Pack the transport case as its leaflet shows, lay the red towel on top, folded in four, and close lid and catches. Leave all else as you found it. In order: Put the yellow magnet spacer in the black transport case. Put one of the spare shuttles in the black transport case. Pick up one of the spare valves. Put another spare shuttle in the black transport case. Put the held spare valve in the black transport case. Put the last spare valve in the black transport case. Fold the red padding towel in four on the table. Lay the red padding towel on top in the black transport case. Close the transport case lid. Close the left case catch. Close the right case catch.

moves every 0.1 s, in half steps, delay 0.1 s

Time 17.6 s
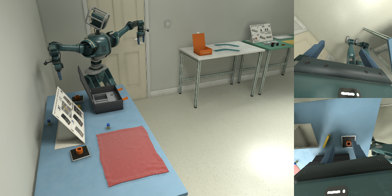C528 R309682692500600501460500592055e282631761 L478658894500600499455499411110e446621960

R562584446500544500500e547526436
R562584446500544500497e551530440
R562582446500544500500
R562582446500544500497
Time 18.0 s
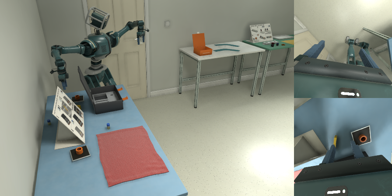C528 R321699680500600501492499600049e292636748 L478658894500600499455499411110e446621960

R560578449499542498500
R557572452499540498500
R544556463498530501500
R532540476498520501500
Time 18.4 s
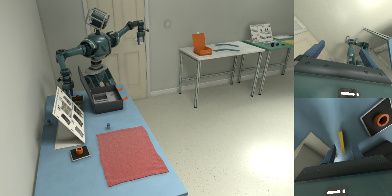C528 R331715669500600501523499597046e305643737 L478658894500600499455499411110e446621960

R519520489
R511508496499504498500
hold
R503502501500500500500
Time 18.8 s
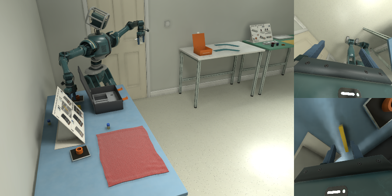C528 R335720666500600500532500595046e311646734 L478658894500600499455499411110e446621960

hold
hold
R501512502500498500496
R501526502500498500490
